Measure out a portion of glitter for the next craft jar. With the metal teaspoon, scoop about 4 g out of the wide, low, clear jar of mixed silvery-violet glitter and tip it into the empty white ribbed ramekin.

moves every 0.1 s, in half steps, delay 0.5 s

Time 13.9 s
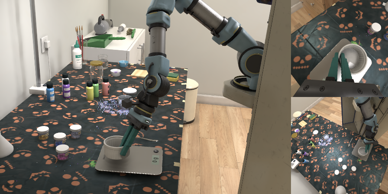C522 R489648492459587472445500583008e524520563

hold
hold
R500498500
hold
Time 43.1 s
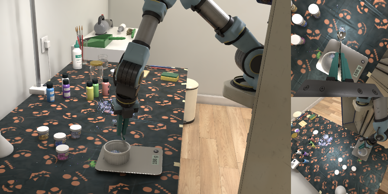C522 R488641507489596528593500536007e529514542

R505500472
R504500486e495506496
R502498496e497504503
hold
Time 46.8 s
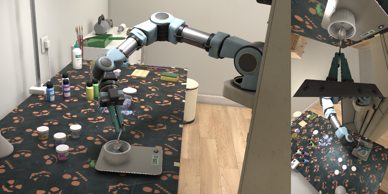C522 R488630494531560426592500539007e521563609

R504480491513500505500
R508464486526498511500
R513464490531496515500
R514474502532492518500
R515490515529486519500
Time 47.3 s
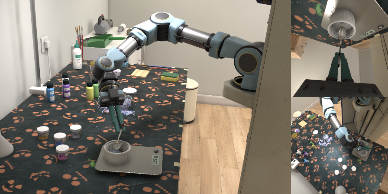C522 R488630494531560426592500539007e521563609

R516506529527480518500
R517516537525478517500
R519522543523476518500
R518524545523476518500
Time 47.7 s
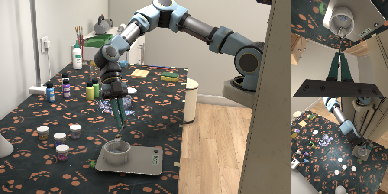C522 R490623493526577442591501542007e522542599

R518524545523474518500e511470485
R517522542521474517500
R516522544520474519500
R517524546520474519500
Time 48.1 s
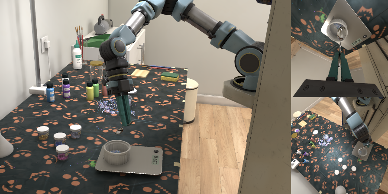C522 R494626500522589461582504557007e525531593

R517522546518474519500
R517524546517472520500
R517524546516472520500
R519524547514472519500
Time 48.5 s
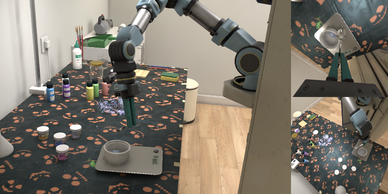C522 R498632510515597480569504573007e528524590

R519524547511470520500
R519524547511470520500e520476493
R518524549509470519500
R518526549507468520500
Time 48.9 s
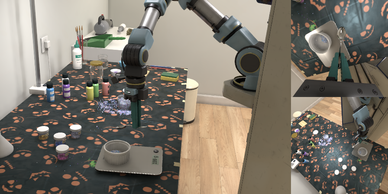C522 R501637520503600495551503586007e532517586

R519526547507468520500
R520534545506468518500e496510520
R517542542506472516500e482536538
R511552526504482510500e466560540
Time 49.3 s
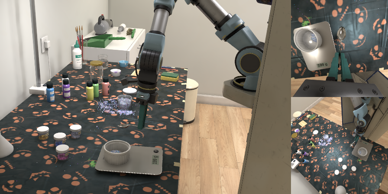C522 R505643531488599501530502595007e536512585

R502558510502492505500
R501546503
R500528500499500502519
R500512500
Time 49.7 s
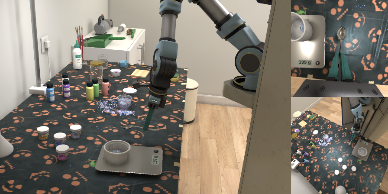C522 R509651541475597501507501600007e536514589

R500504500500500500500
hold
hold
hold
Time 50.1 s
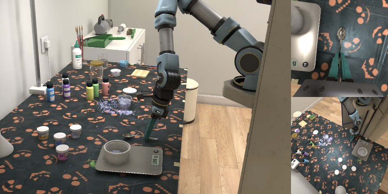C522 R510661542473596501503500600008e528526593

R500462500
R499426497500500500508
R488414482500496504500
R472422462501490509500e548428457
R451444436498482514500e515468461
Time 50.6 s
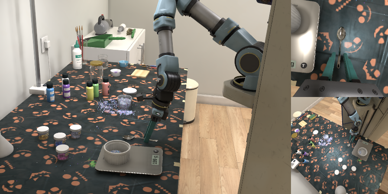C522 R510662542473596501503500600026e528527594

R435468416499478519500e480504465
R428484409498476521500e461526468
R433490413498476521500e460532472
R450494438498482514500e469526480
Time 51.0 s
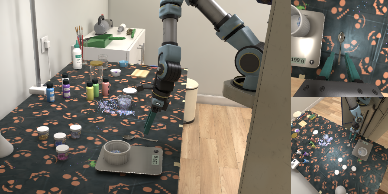C522 R508647539470595500501500600034e539509586

R469496461498490510500
R484498480498496506500
R495498491
R498498499499498502500
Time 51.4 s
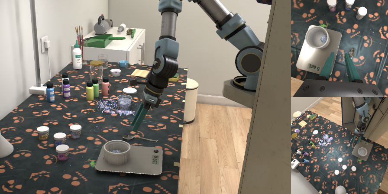C522 R494641522458591493484500599034e533512578

hold
hold
hold
R489520495
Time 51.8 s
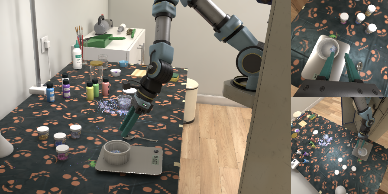C522 R488641514453588489477500597034e530515576

R478540491
R476544490
R478538491
R481534494
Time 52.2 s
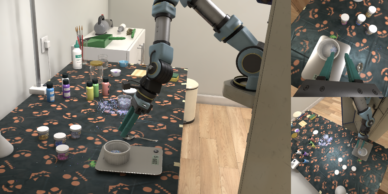C522 R487641514453587489477500597034e530515577

R486526496
R492514499
hold
hold
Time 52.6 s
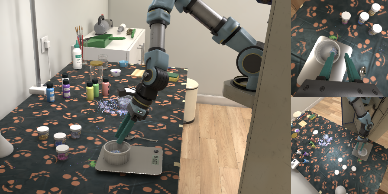C522 R483649512453588489477500597034e523524575

R502498501500500500466
hold
hold
hold
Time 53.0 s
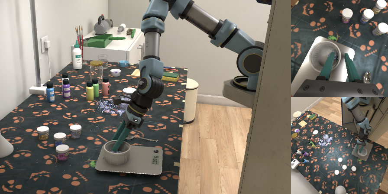C522 R480654511453588489477500597034e520528575

hold
hold
hold
hold
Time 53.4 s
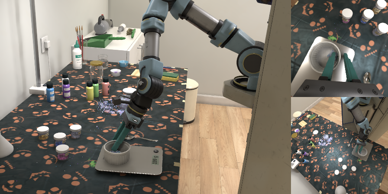C522 R480654511453588489477500597018e520528575

hold
R497468507e519472501
R490440518502502501500e540444504
R476436542502506501500e547438513
